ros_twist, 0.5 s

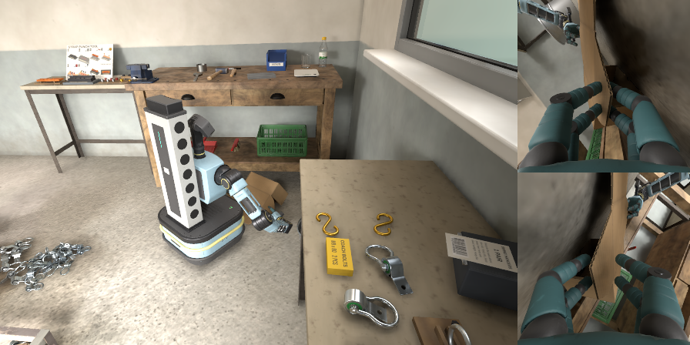R 420 -188 87, 35 93 -11, -48 28 83, 32, tips 18 -25 131, 19 24 131, -19 24 131, -19 -24 131. L 421 209 89, 36 -93 -11, 49 29 -82, 0, tips 19 6 131, 19 -8 130, -19 -8 131, -19 6 130. Base. Camera -823 -1294 1327, 63 60 -49, 68 -73 -4

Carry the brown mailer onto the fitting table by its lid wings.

right_twist: {linear: {x: 0.000, y: 0.000, z: 0.000}, angular: {x: 0.00, y: 0.00, z: 0.00}}
right_gripper: {position: 0.016}
right_thumb: {thumb_x: 0.000, thumb_y: 0.018, thumb_z: 0.000}
right_index: {index_x: 0.000, index_y: -0.019, index_z: 0.000}
right_middle: {middle_x: 0.000, middle_y: -0.020, middle_z: -0.001}
right_ring: {ring_x: 0.000, ring_y: 0.020, ring_z: 0.000}
left_twist: {linear: {x: 0.000, y: 0.000, z: 0.000}, angular: {x: 0.00, y: 0.00, z: 0.00}}
left_gripper: {position: 0.000}
left_thumb: {thumb_x: 0.000, thumb_y: 0.000, thumb_z: 0.000}
left_index: {index_x: 0.000, index_y: 0.000, index_z: 0.000}
left_middle: {middle_x: 0.000, middle_y: 0.000, middle_z: 0.000}
left_ring: {ring_x: 0.000, ring_y: 0.000, ring_z: 0.000}
cmd_vel: {linear: {x: 0.000, y: 0.000}, angular: {z: 0.000}}
